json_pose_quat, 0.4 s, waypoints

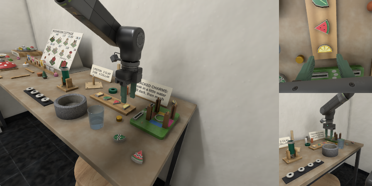R 572 -39 864, 1 0 -100, 100 2 1, 47. Base. Camera 192 -328 1114, 77 48 -43, 56 -82 9
{"arm": {"position": [0.572, -0.039, 0.864], "rotation": [0.002, 0.701, 0.713, 0.003], "gripper": 0.047}, "base": [0.000, 0.000, 0.000]}

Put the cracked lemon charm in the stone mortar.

{"arm": {"position": [0.610, -0.065, 0.919], "rotation": [0.002, 0.656, 0.755, 0.003], "gripper": 0.060}}
